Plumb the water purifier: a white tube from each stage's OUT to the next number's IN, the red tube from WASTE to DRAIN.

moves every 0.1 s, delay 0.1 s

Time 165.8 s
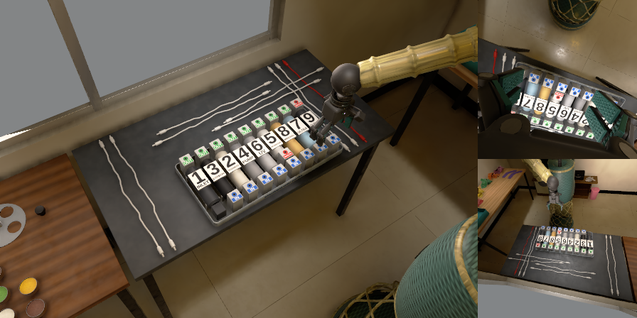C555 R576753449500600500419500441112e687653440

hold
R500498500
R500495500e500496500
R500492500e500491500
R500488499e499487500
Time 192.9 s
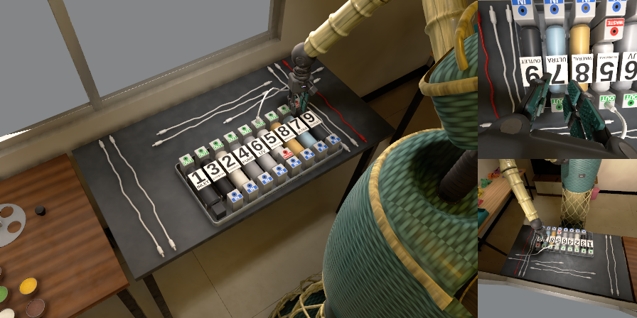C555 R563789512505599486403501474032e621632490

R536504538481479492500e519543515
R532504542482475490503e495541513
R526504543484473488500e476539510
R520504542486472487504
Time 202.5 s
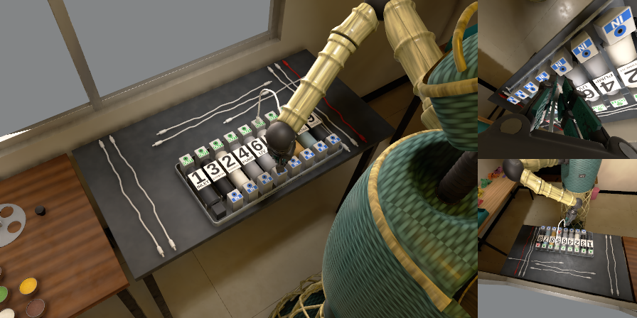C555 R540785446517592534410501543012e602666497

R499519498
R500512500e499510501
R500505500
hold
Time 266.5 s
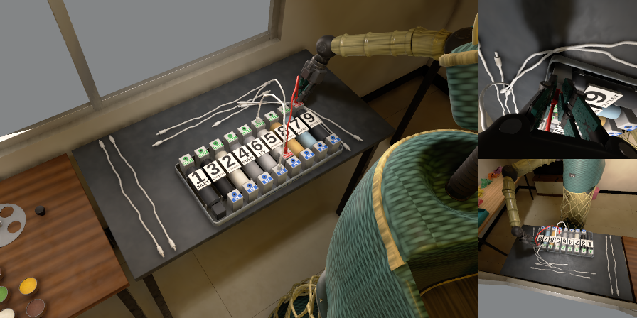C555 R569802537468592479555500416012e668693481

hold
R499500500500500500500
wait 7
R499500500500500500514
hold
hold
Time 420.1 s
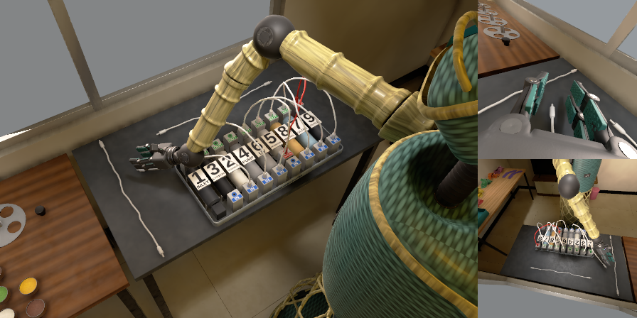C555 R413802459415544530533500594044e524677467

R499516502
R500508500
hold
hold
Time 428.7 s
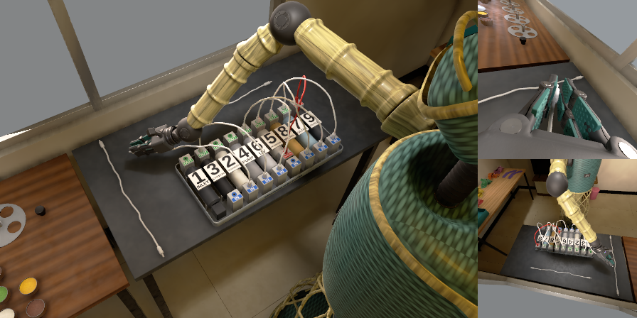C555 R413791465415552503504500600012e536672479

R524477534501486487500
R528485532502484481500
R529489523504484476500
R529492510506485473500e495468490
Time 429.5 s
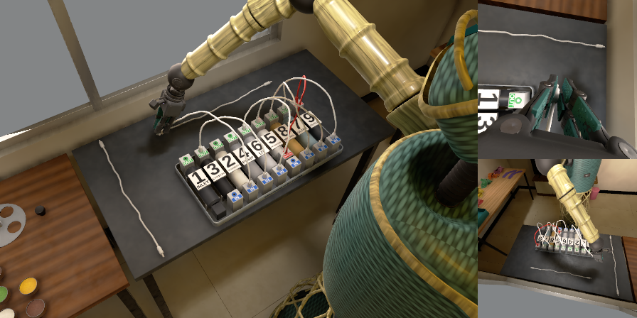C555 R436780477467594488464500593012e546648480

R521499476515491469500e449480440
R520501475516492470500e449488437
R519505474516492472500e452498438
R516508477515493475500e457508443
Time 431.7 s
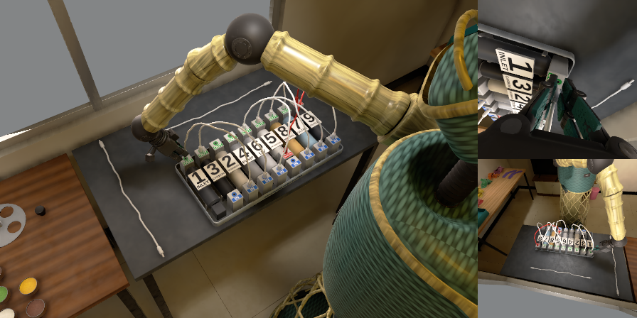C555 R450796460536591523446500584012e506652436

R501506500
R500506500
R500505500
R500505500
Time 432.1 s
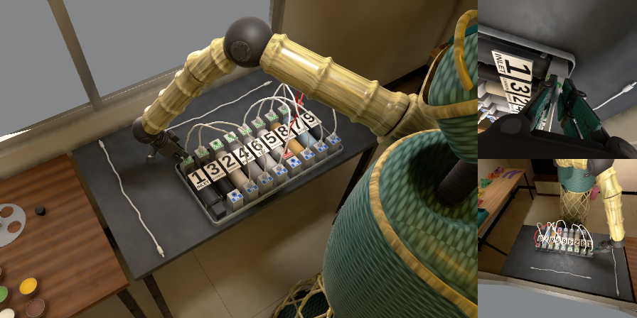C555 R450798460536590523446500584012e506654436

R500507500e502505505
R500509500499500501500e502506506
R500510500498500502500
R500510500
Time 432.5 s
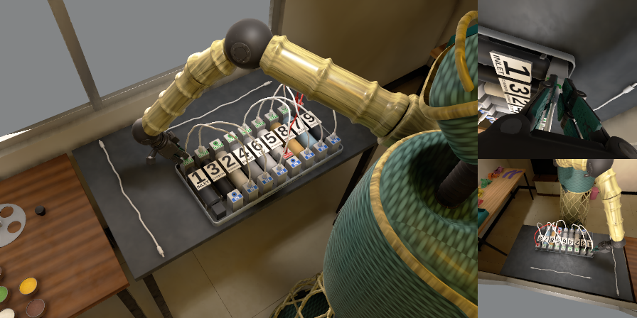C555 R450799460536590523446500584012e506656436

R500512499
R500513499498500503500
R500514499
R501514500
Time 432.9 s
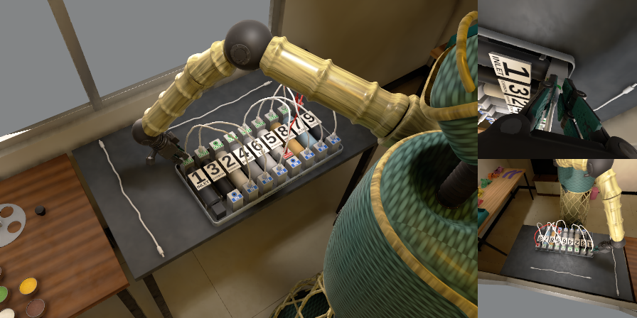C555 R450800460536591523446500584012e505656436

R501515500
R501516500
R501518499
R501518500
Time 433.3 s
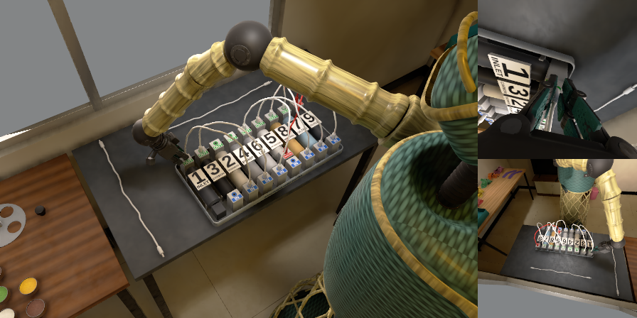C555 R450801460536591523446500584012e505657436

R501517500
R501518500
R502520500
R498502501500500500500
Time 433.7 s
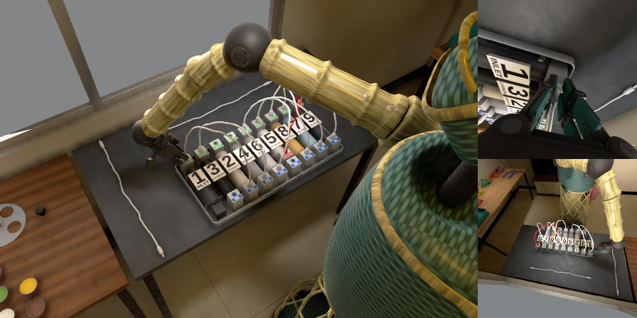C555 R450801460536590524446499584012e505658436

hold
hold
hold
hold
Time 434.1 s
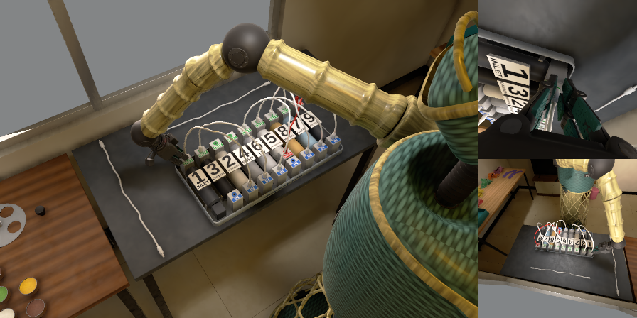C555 R449801460537590523447500585012e504658435

hold
R499500501
R499499501
hold
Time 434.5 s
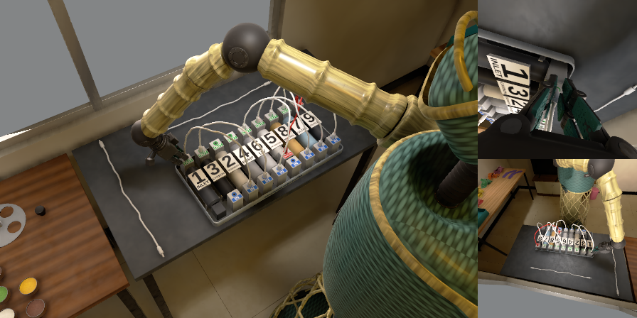C555 R449801460537590523447500585012e505658435

hold
R500500500500500500500
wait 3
R500500500500500500514
hold
hold
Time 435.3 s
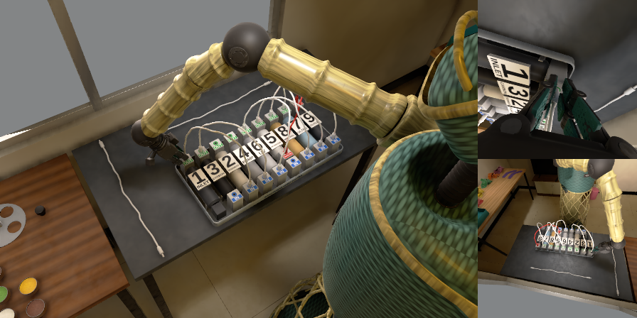C555 R449801460537590523447500585013e505657435

hold
R500499499
R498495499
R495490498
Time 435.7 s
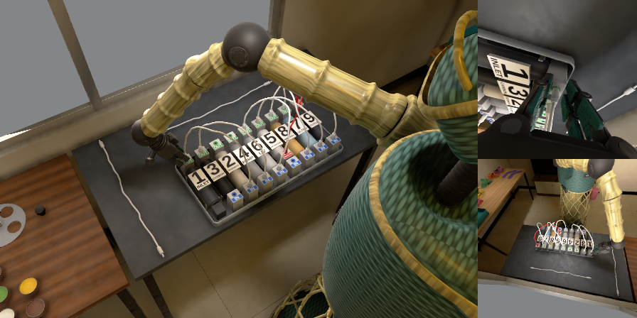C555 R449801460537590523447500585026e505657435

R491484495
R488480490500499501503
R485478484498496503500
R485480478496493506500e506479499
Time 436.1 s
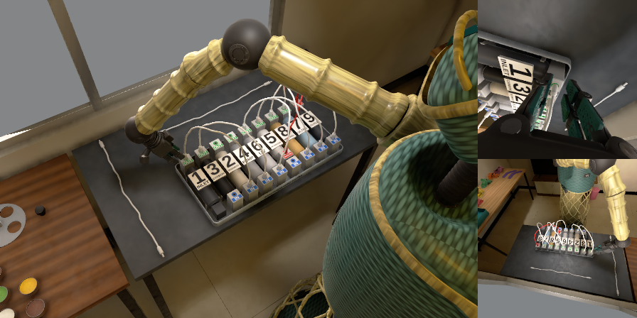C555 R445794457535591523445500584030e505654433

R489487472493489510500e510476506
R493494467489484513500
R497500463485480515500
R499503461482478515500
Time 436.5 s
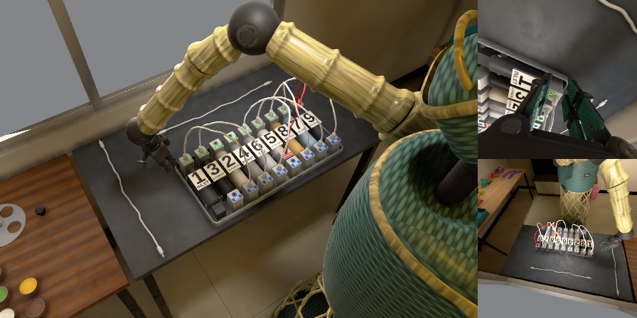C555 R440789444516597517430499571029e508643434

R501505462480477514500e528504550
R501506463478477513503
R501507464477477511500
R500507465477477509500
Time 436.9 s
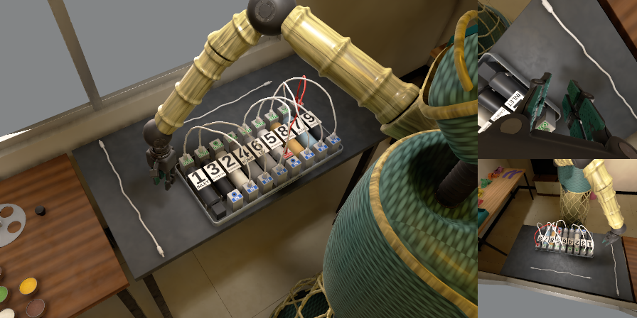C555 R440791427495599489410500543032e519644452

R499507465476477507500
R499507466475477505503e527580546
R499509467475477503500e520585531
R498510468474478501500
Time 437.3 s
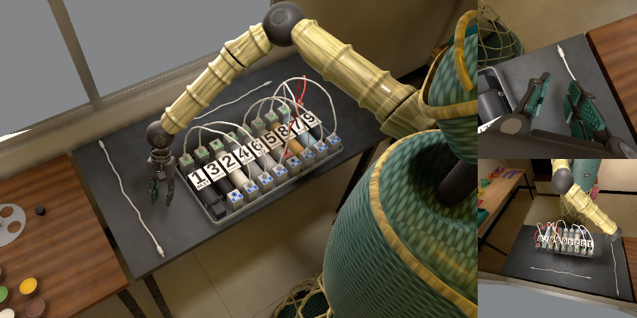C555 R439794411496589454400500510035e531669474

R497510467474478499500
R497511465475477497505
R496511465476477495500
R495513466477478493500e468562449
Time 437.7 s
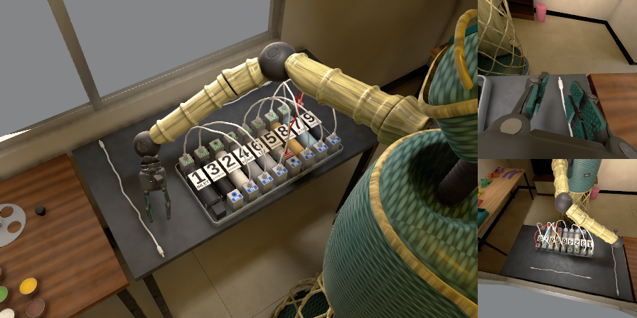C555 R437797397518566427403500476040e530701472

R495516470480480492500e469557441
R497519475484484492503
R498519482490489494500
R500518488494494497500
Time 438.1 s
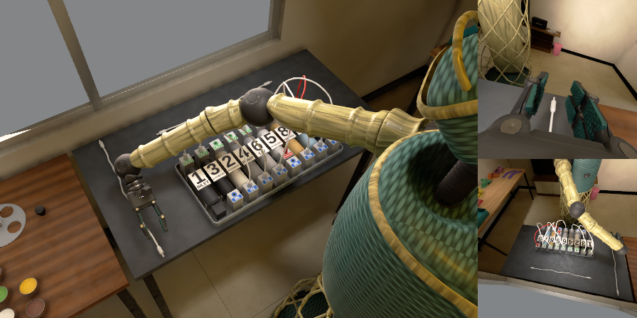C555 R435804386544542421413500451043e517724449

R501514495498497499500
R501510499
R500504500500500500500
hold
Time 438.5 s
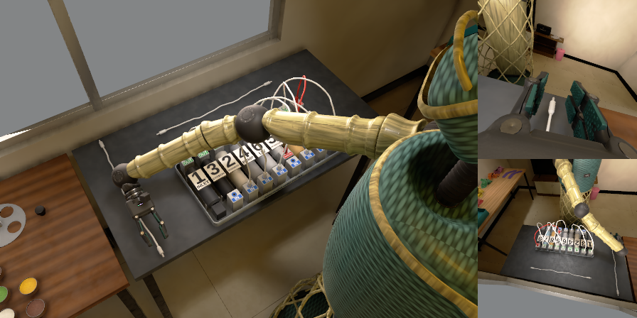C555 R435809384548539421415499447043e513731438

hold
hold
hold
R500508499500500499491
R499515497500499499482
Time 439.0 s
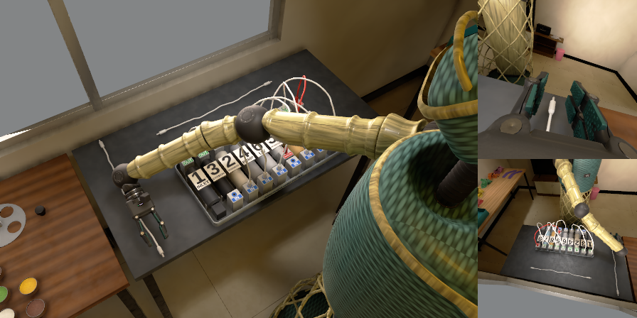C555 R435809384548539421415499448043e513731438

R499521496
R498521497
R500518498
R500512499
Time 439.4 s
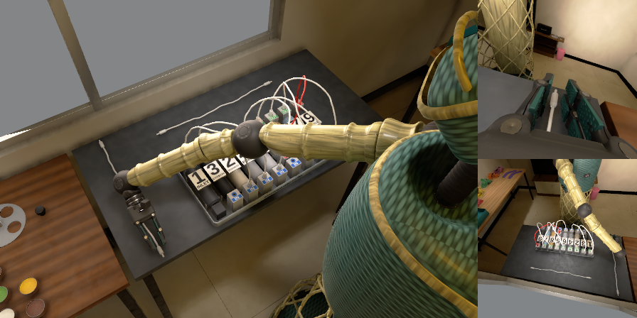C555 R434818383549538422415500447025e511737429

R501508500
R500505499
R500503500
R500503500501500500474
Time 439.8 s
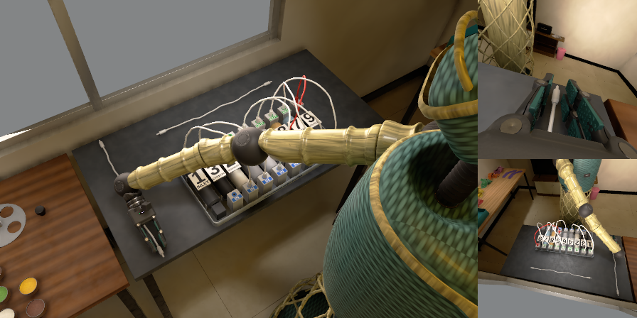C555 R434821383549538422415500447026e510740424

hold
hold
hold
hold
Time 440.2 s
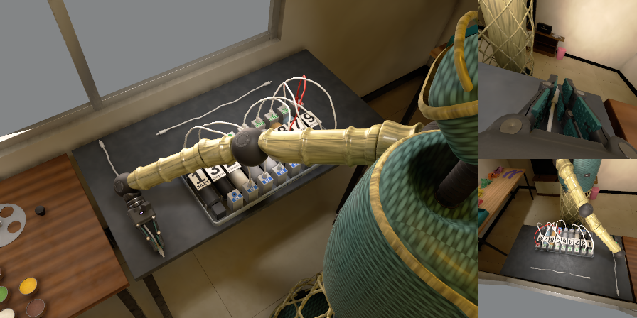C555 R434821383549538422415500447012e510740424

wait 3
R500499501
R501494501
R502484502501499501500
R506477504503498503500e506477537
R513474507508495506500e510465549
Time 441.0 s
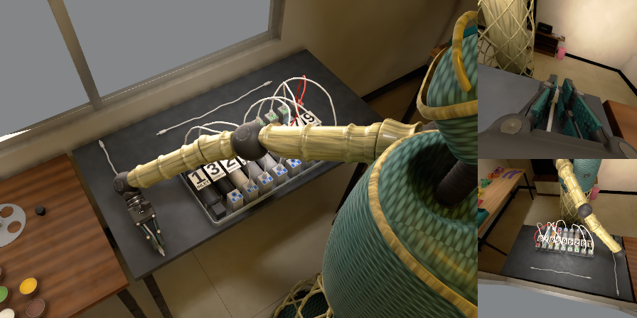C555 R434818383550539423416501446012e511736429

R520473511511493508500
R528474515514491511500
R534477518516489514500
R538478520518487517500e518435545
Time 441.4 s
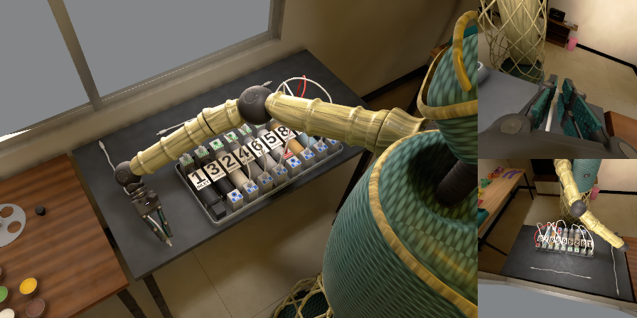C555 R443807387551557435421500438012e516718451

R541478522519486519500e522431541
R543477524519486521500e524428536
R546477526519485522500e527424530
R547478527518485523500e529425524
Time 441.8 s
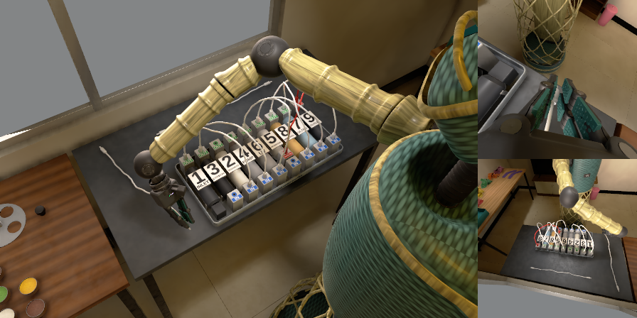C555 R461798396541584464435499424012e525688469

R547479528517485524500e532428519
R545479527515485525500e534433515
R542482525512486523500e535445513
R538484524510487521500e531452507
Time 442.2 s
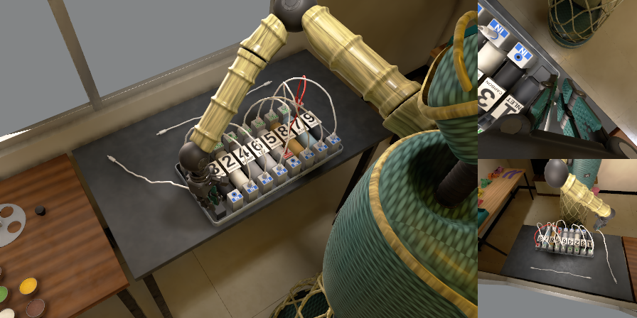C555 R481789408511599494454500411012e540657478

R534488523508488520500
R531490521507489519500
R529497519506491518500
R523507516504492515500
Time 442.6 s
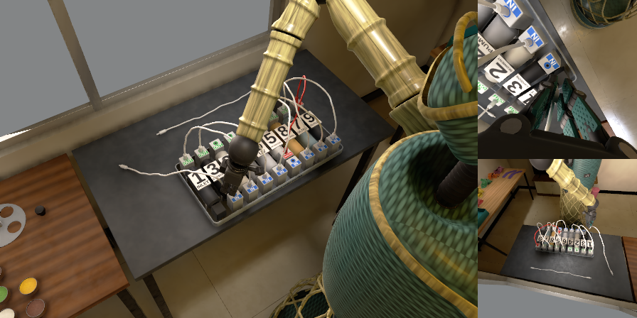C555 R497784417480598506471500404012e556643485

R515516511503494511500
R507521505
R501521501501499502500
R499515500
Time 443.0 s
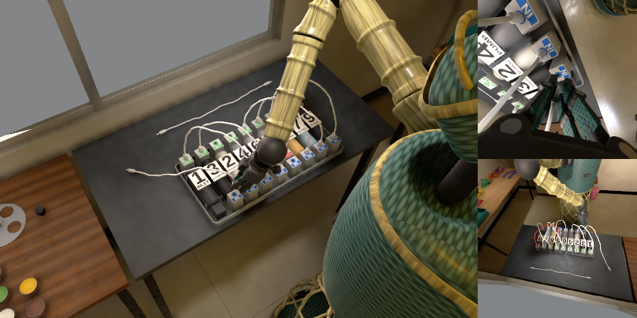C555 R505789422464593508479500402012e567654494

R500507500
R501502500
hold
hold
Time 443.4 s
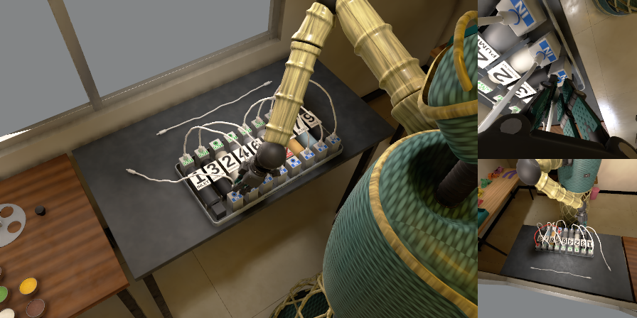C555 R504793422463593508479500402012e567659495

hold
hold
hold
hold
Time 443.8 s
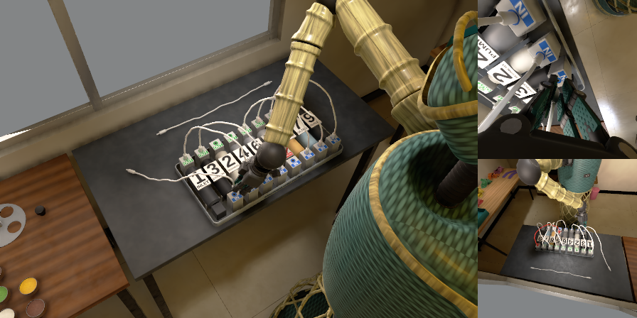C555 R504793422463593508479500402012e567659495

R500502499
R501504499
R501505499
R500505500500500501500
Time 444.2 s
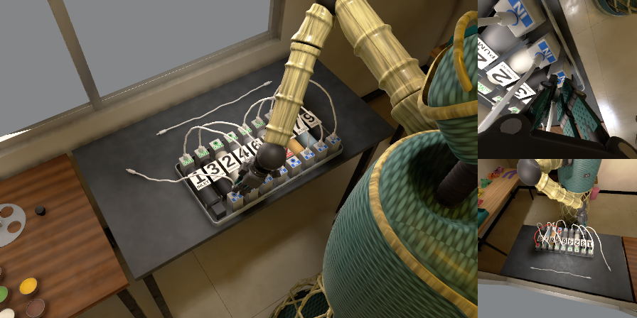C555 R505794422463593508479500402012e567660495

R500505500
R500506500
R500506500
R499505499
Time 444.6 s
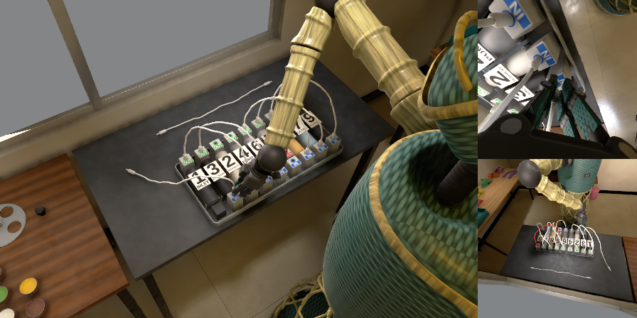C555 R505797422462592508479500402012e567663496

R499505499
R500505500
R500506500499500499500
R500508500
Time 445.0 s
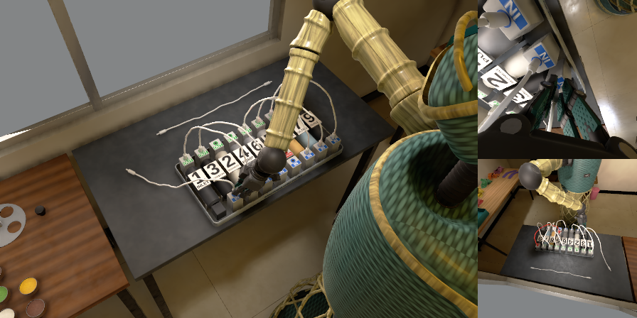C555 R505799422462592508479500402012e566665496

R500509500
R500509500500500498500
R501510500
R501511500499500497500
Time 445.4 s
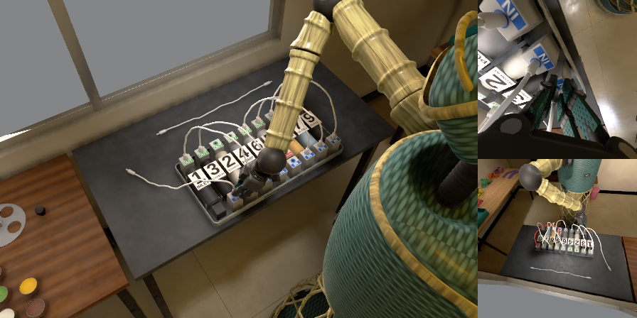C555 R505800422462592508479500402012e566666496

R501512500
R501513500499500496500
R501514500
R501515500
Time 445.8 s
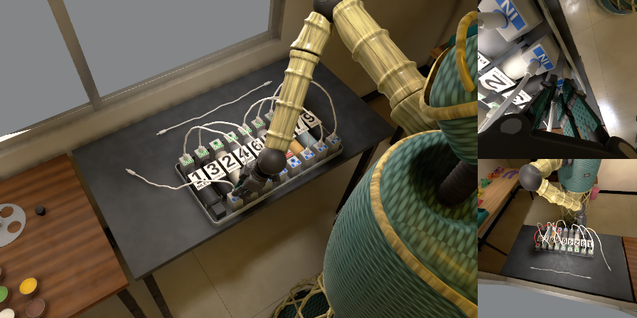C555 R505800422462592508479500402012e566666496

R501514500
R501514500499500496500
R501516500
R501517500
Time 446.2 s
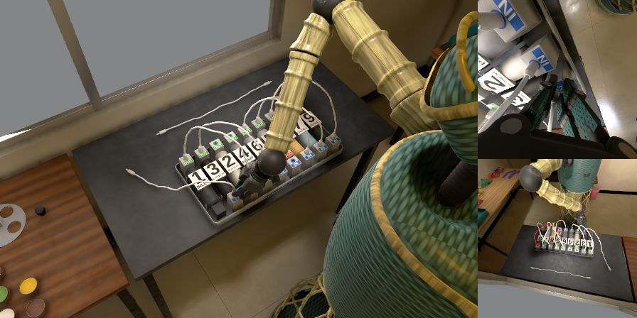C555 R505801422462592508479500402012e566667496

R499501501500500500500
hold
hold
hold
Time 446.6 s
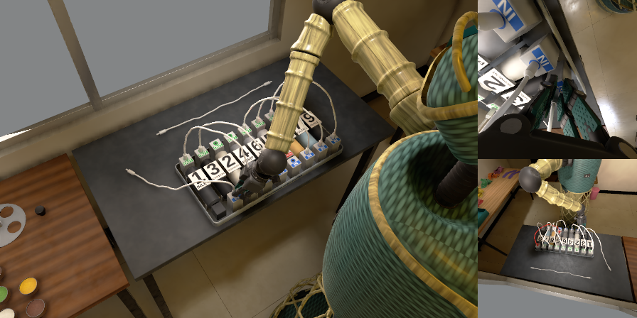C555 R505801422461592508479500402012e567668497

hold
hold
R499499500
R499498500
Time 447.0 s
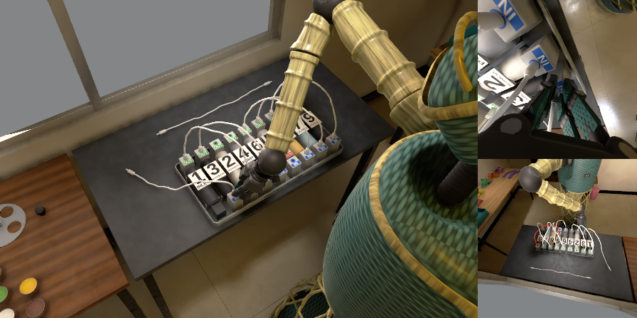C555 R505801422461592508479500402012e567668497

hold
hold
R500500500500500500500
hold
hold
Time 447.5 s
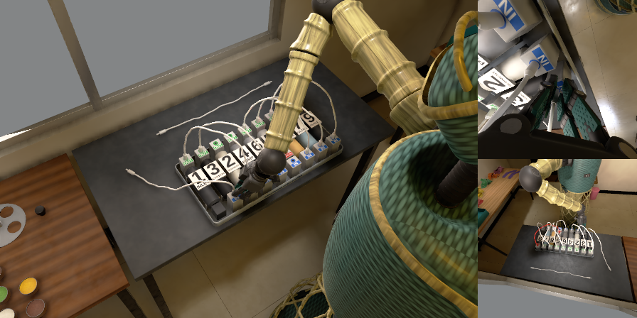C555 R505801422462592508479500402012e566667497

hold
R500500499500500500515
hold
hold
R500500500
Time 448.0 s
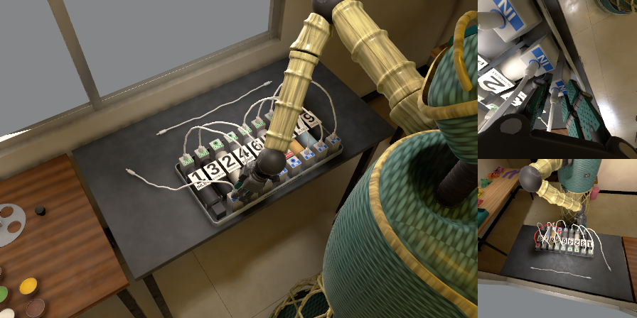C555 R505801422462592508479500402027e566667497

R500498500
R501494500
R504489499501500500500
R509483498
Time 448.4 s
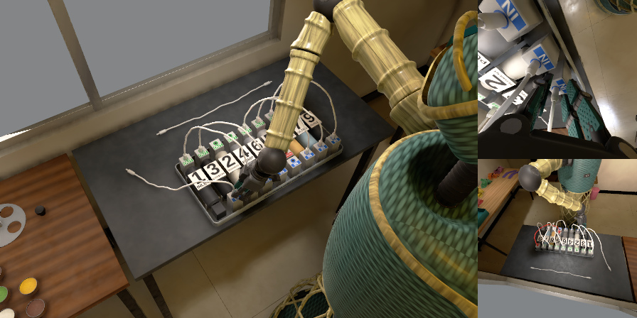C555 R505799422462592508479500402027e567666497

R512477497500502499503
R512470497499505498500
R505463498499510495500
R492459500498517492500
